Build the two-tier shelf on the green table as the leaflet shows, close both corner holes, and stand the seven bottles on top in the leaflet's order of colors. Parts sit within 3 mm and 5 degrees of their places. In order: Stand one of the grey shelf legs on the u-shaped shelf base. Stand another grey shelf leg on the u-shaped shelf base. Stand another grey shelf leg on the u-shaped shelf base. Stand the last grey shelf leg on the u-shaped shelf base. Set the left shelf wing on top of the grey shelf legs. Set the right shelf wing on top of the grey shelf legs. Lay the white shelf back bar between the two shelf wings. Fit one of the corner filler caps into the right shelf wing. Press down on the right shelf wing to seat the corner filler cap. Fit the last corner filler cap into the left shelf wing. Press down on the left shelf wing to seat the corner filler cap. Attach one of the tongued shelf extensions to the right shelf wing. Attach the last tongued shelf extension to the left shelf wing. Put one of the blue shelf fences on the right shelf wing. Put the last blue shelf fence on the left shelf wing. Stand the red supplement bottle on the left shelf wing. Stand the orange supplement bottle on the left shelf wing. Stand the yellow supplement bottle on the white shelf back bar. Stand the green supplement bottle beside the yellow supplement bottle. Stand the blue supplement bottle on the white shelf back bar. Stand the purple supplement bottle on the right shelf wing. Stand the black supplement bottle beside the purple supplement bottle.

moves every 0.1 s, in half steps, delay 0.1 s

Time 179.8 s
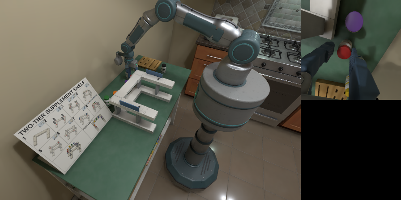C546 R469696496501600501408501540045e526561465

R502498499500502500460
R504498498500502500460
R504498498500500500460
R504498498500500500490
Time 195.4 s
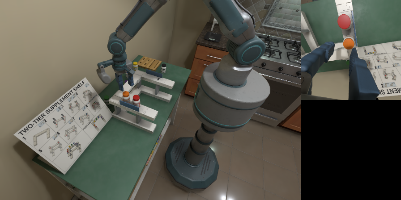C546 R470644411500600500426500432045e540515417

R509512614500462500500
R511520611501462499500
R510524609503464500500
R510526611501464502500
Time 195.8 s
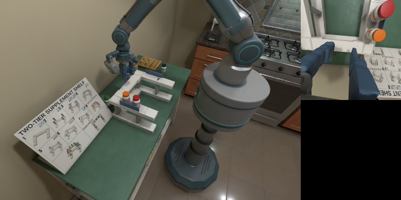C546 R471647434501600500447500415045e539516429

R512526611500464500500
R511526611502464499500
R510526611503464501500
R509526611503464501500
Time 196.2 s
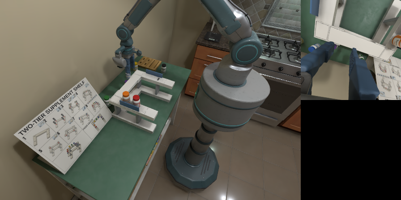C546 R473653457501600499471500404045e537521441

R510524611502464499500
R511524610502462500500
R511526609502462500500
R510528610502464502500
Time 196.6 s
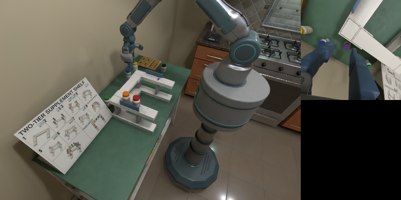C546 R474659480501600500497500400045e536528455

R508530608502464502500
R509532607502464500500
R510536606502464500500
R510536606502466500500
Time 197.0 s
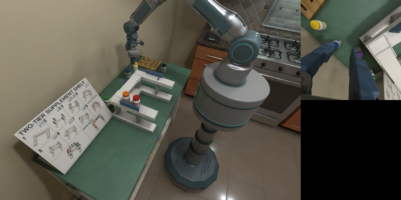C546 R476666502501600500523499403045e536539467

R509538604502466501500
R509538604502466501500
R510540599502466501500
R509542587502470501500
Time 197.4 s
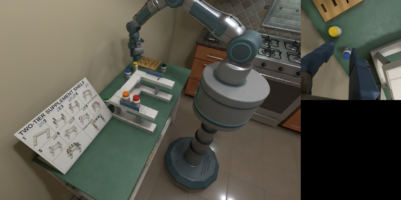C546 R477674524501600499547499412045e538554480

R507546566502476501500
R503546537502486501500
R500538514
R500518500
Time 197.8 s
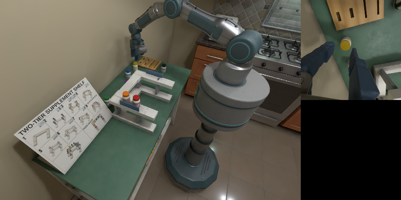C546 R478684536501600499559499419045e538567485

hold
R502496497
hold
R501504496
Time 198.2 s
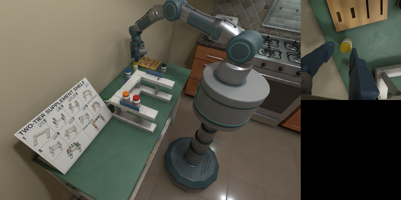C546 R478686537500600500559500419045e538567485

R503520492
R504534491
R502538494
R500530497
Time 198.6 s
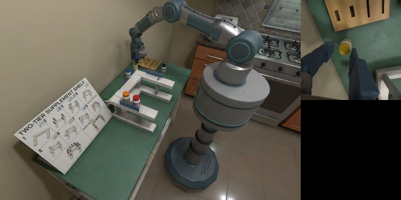C546 R479691536501600500559499419045e537571485

R501524498
R500514500
hold
hold
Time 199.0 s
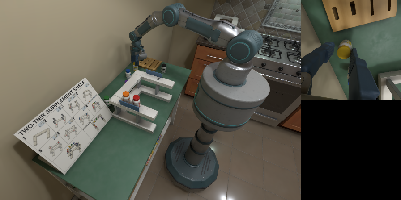C546 R478696536501600500559499419045e537576486

R501494498500500500460
R501496498500500500460
R501498498500500500460
R500498497500500500490
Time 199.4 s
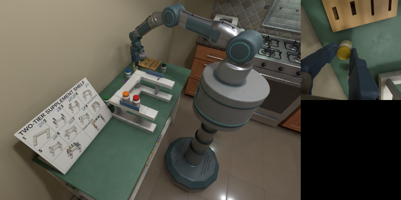C546 R478696537501600500559499419034e537576486

R500498497500500500490
R500498497502500501490
R502498497
hold
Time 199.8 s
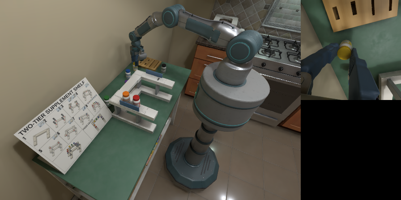C546 R478696537501600500559500419034e537576486

hold
hold
hold
R502470494500498500500
R501438486500496500500
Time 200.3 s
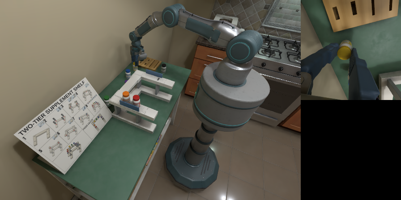C546 R478696537500600500559500419034e537574486

R497410466500490500500
R498404442500482500500
R495404425500476500500
R494410414498472499500
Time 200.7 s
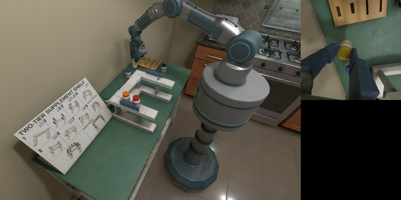C546 R477679529499600500566501425034e538553479

R493424404499468499500
R492436398499464499500
R492444390499462498500
R492446388499462498500
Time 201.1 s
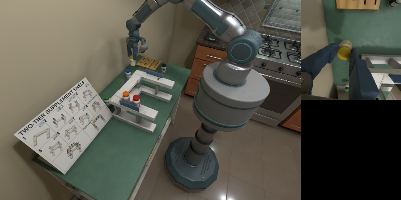C546 R476664510500600500582500443034e538537468

R491448388499462498500
R492448389499462498500
R493450388497462499500
R493452386498462501500
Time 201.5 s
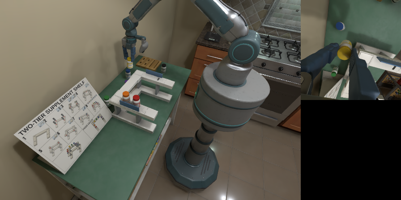C546 R474654487500600500594500467034e539525454

R493464387498462501500
R492476385500460498500
R492486384500460498500
R490490384498460500500
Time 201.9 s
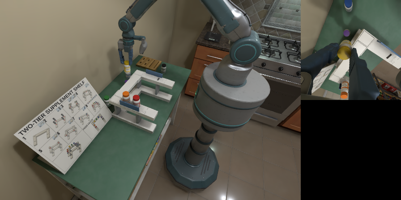C546 R472648464501600500600499494034e539518441

R493492386498460500500
R493492388498460500500
R494498393498464500500
R496508404498468502500
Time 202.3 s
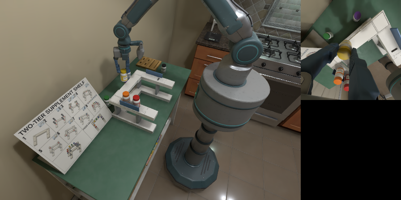C546 R470647440501600500597499523034e538517429

R498524435498478501500
R500534468500488500500
R501524492
R503508499
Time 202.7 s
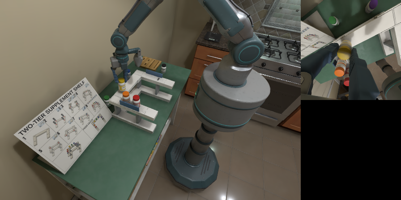C546 R469652428501600500593499536034e535520424

R504496500499500502500
hold
R504496501
R501498503
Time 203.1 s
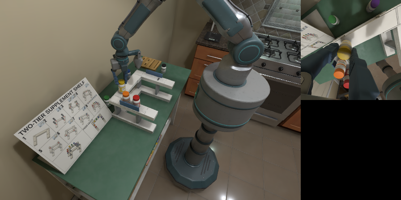C546 R469653428501600500593499536034e535520424

R502504507498500499500
R501508509
R502510507
R503510503
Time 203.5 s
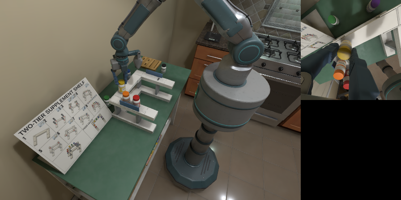C546 R469654429501600499593499536034e534521425

R504508500
R504508500
hold
hold
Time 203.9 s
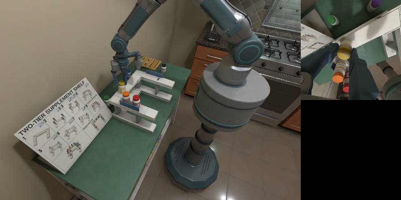C546 R469656429501600499593499536034e534522425

hold
R504502501500500500511
hold
hold
hold
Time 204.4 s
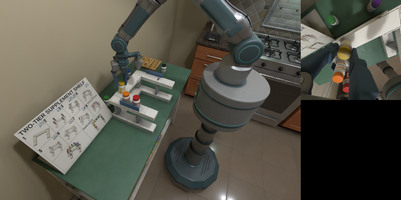C546 R469656429501600499593499536045e533522425

hold
hold
R506488502
R506476502
R501458503500498500500
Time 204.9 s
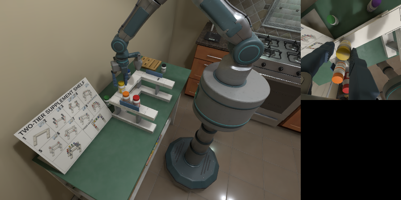C546 R469656429501600499593499536045e534521425

R494440504500494500500
R472442511500484500500
R447464520500472500500
R426496524500464500500
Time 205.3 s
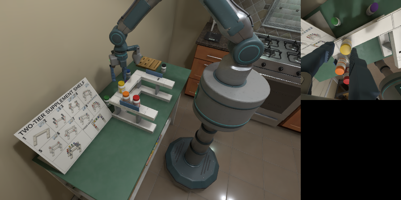C546 R465645431501600499590499543045e536519426

R422522525500462500500
R431548522499466502500
R446576518500472503500
R456598516500476503500
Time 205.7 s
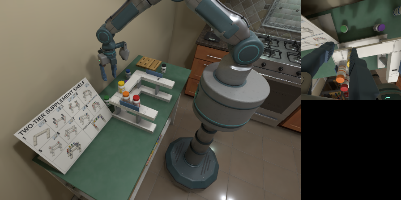C546 R450652435502600499576499565045e525535428

R461606514500478503500
R464604512500482503500
R469596511500484503500
R480582508500488503500
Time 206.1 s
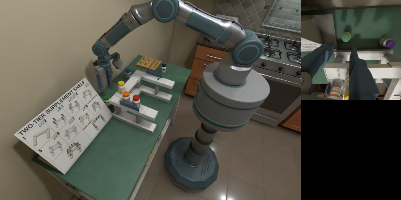C546 R441673438502600499566499575045e517556430

R491564505
R498542501
R501518502
hold
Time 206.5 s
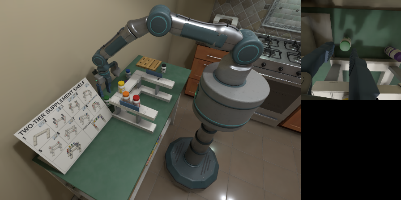C546 R438686439501600499563500578045e515565431

hold
hold
hold
R503514500
R503532500
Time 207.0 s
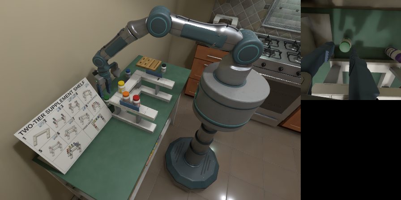C546 R438686439501600499563500578045e514565431

R503542500502498499500
R503536500
R502526499
R500516497
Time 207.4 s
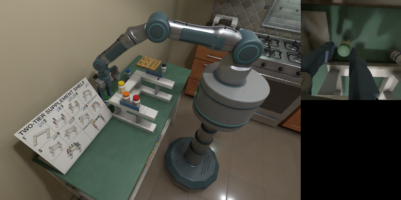C546 R438694439502600500562499578045e513573430

hold
R504500499
hold
R504498502498500501460
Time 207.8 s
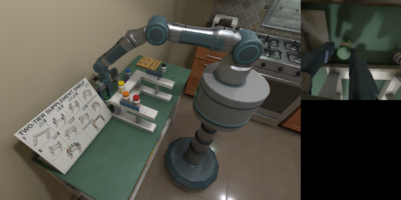C546 R438696438501600500562499578045e513574430

R503498500498500501460
R503496500500500500460
R502496499
hold
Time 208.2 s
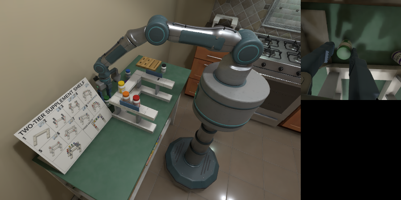C546 R438696438501600500562499578045e513574430

hold
R504496502501500502460
R504496502501500502490
R503496500498500501490
